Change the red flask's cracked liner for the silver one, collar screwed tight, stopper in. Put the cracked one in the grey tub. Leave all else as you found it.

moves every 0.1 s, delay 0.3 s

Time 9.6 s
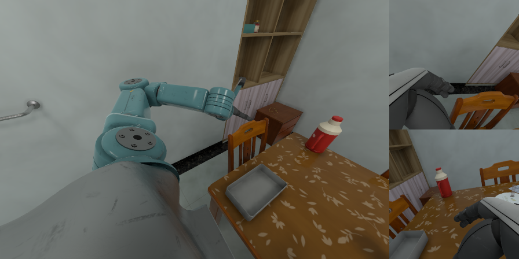C538 R609611252462556574590503544096t515488623i521606624m504606625e560607154 L544573362580554526550463422096t515512623i521394624m504394625e451545357 E564538

B494535500
B496527500
B497519499
B498510500
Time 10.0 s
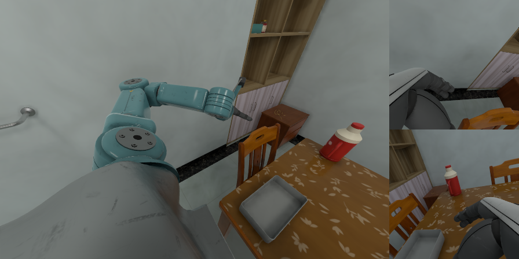C538 R609611252462556574590503544096t515488623i521606624m504606625e561607153 L544573362580554526550463422096t515512623i521394624m504394625e452545356 E564538

B499504499
B499504495
B498509488
B497515481
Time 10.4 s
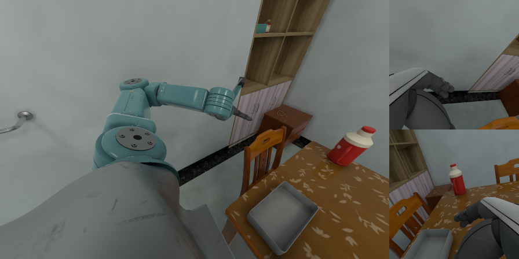C538 R609610252462556574590503544096t515488623i521606624m504606625e562607152 L544573362580554526550463422096t515512623i521394624m504394625e453545355 E564538

B496521473
B495526467
B494531460
B493536454
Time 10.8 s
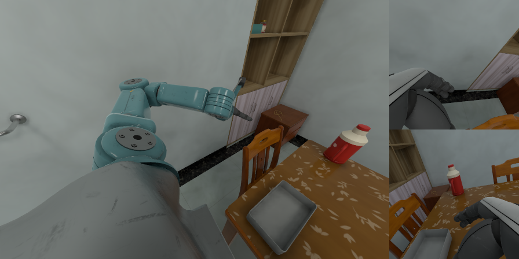C538 R609611252462556574590503545096t515488623i521606624m504606625e560607152 L544573363580554526550463422096t515512623i521394624m504394625e453545356 E564538

B492540449
B492544444
B492548438
B491552433
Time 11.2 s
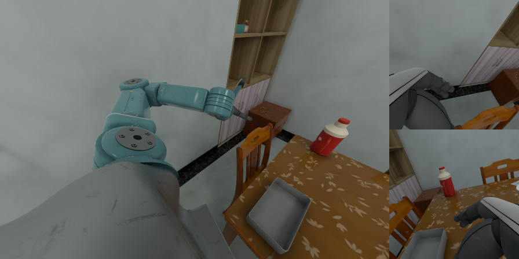C538 R609611252462556574590503544096t515488623i521606624m504606625e559607152 L544573363580554526550463422096t515512623i521394624m504394625e454545358 E564538

B491555429
B491557426
B491560423
B490562421
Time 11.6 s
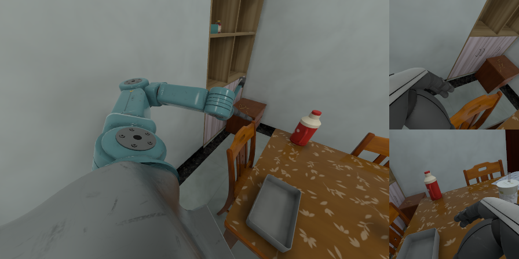C538 R609611252462556574590503544096t515488623i521606624m504606625e558607153 L544573363580554526550463422096t515512623i521394624m504394625e455545359 E564538

B490563419
B490564418
B490564418
B490564418
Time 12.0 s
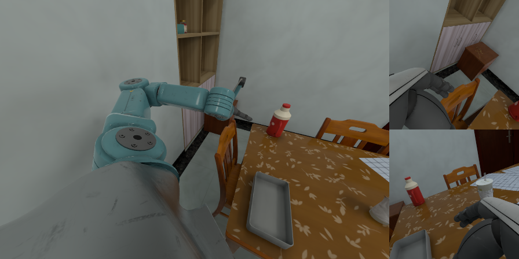C538 R609610252462556574590503544096t515488623i521606624m504606625e558607153 L544573363580554526550463422096t515512623i521394624m504394625e455545359 E564538

B490564418
B491563419
B491561421
B491559424
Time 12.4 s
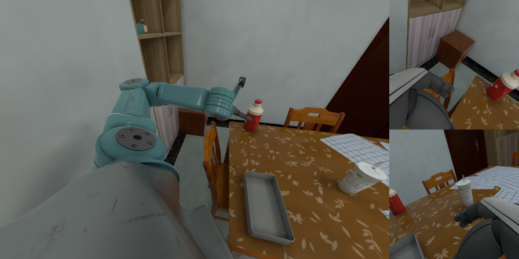C538 R609610252462556574590502544096t515488623i521606624m504606625e558607153 L544573363580554526550463422096t515512623i521394624m504394625e455545359 E564538

B490557427
B491554430
B491551435
B492547440
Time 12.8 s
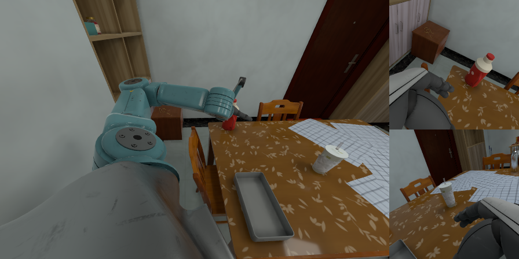C538 R609610252462556574590502544096t515488623i521606624m504606625e558607152 L544573363580554526550463422096t515512623i521394624m504394625e455545358 E564538

B492543444
B493538450
B494534456
B494529462
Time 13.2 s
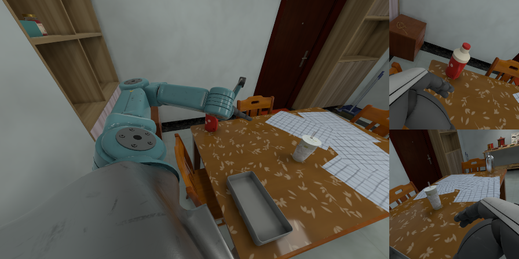C538 R609610252462556574590502544096t515488623i521606624m504606625e559607152 L544573362580554526550463422096t515512623i521394624m504394625e454545357 E564538

B495524469
B496519476
B497514482
B498508489
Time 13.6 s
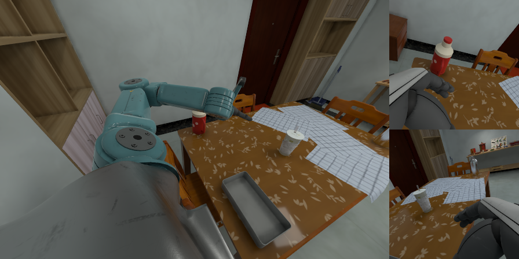C538 R609611252462556574590503544096t515488623i521606624m504606625e561607152 L544573362580554526550463422096t515512623i521394624m504394625e453545356 E564538

hold
hold
hold
hold
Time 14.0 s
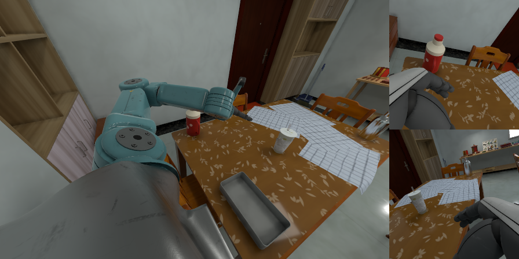C538 R609610252462556574590503544096t515488623i521606624m504606625e562607152 L544573362580554526550463422096t515512623i521394624m504394625e453545354 E564538

L500498501
L500489500500499501500t500494501i500506501m500506500
L499478500501498502500t500489501i500511501m500512500
L498467503501497504500t500489501i500512501m500512500
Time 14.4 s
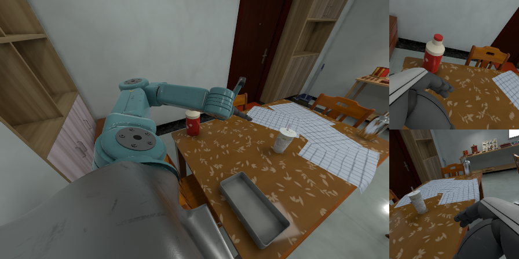C538 R609611252462556574590503544096t515488623i521606624m504606625e562607152 L544573362580554526550463422096t515512623i521394624m504394625e453545355 E564538

L496460508500495507500t500496500i500505500m500499500
L493463514498494510500t500486501i500508501m500504500
L489472520497495512500t500498500i500501500m500503500e513491503
L484488527495495514500t500497500i500502500e501487501
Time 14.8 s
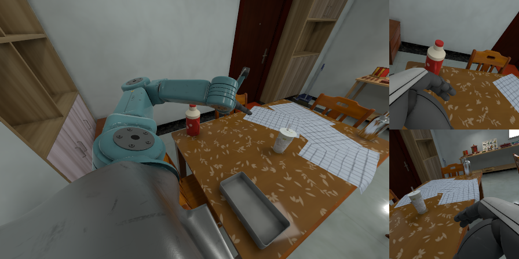C538 R609610252462556574590503544096t515488623i521606624m504606625e562607152 L543563364577557529554466423081t515501624i521406626m504405625e458545356 E564538

Re500500500 L481502533494495516500t500499500m500501500e494487498
L478515537493495517500t501479499i500513500m500507500e491494499
L477524540493496516500t500501500i500500499m500502500
L476529541493496515500t500494500i500504500m500504500
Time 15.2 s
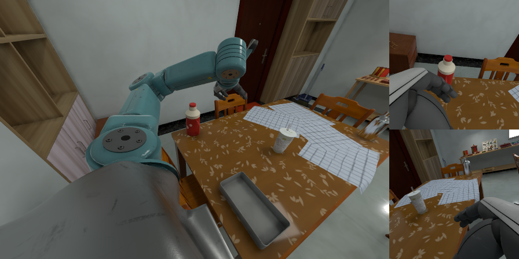C538 R609611252462556574590502544096t515488623i521606624m504606625e562607152 L537554373562572531566473430073t515496625i521409626m504407625e461541357 E564538

L475530541495496513500t499511500i500494500m500499500
L474529540497496511500t500507499m500499500
L474529540499496509500
L473529541502495506500
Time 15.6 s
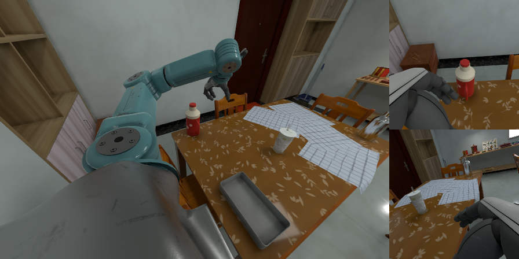C538 R609611252462556574590503544096t515488623i521606624m504606625e562607152 L527565390542587525575482436062t515489625i521414626m504411625e457542356 E564538

L471529540505495503500t500501500
L470528540507496501500
L470527540509496499500
L470526539512496496500
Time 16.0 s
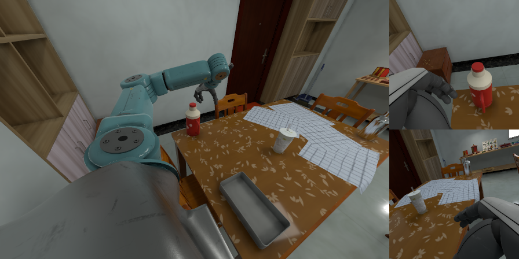C538 R609611252462556574590503544096t515488623i521606624m504606625e562607152 L515578407530592527580491441071t515497624i521410626m504410625e453543355 E564538

L469526539514497494500
L469527539516497492500
L471527540516497491500
L475527540515497492500
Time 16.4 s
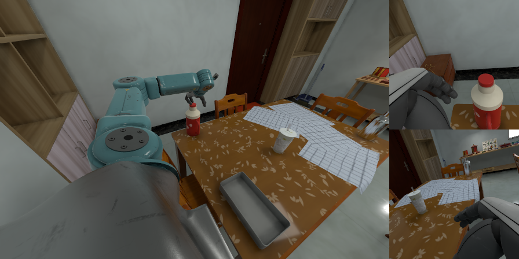C538 R609611252462556574590503544096t515488623i521606624m504606625e562607152 L502589424530586540584497445071t515497624i521410626m504410625e446544352 E564538

L481527539514497493500
L491523531510497495500
L500516522506498497500
L503508511503499499500
